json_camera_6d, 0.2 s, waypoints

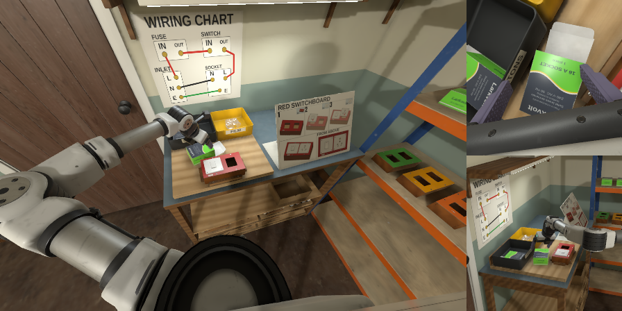R -148 -67 719, 11 23 97, 86 47 -21, 99. Base. Camera 600, 0 -67 -74
{"arm": {"position": [-0.148, -0.067, 0.719], "rotation": [0.507, -0.849, 0.150, 0.855, 0.474, -0.211], "gripper": 0.099}, "base": [0.000, 0.000, 0.000]}

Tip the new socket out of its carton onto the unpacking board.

{"arm": {"position": [-0.161, -0.059, 0.715], "rotation": [0.626, -0.777, -0.066, 0.677, 0.583, -0.449], "gripper": 0.099}, "base": [0.000, 0.000, 0.000]}
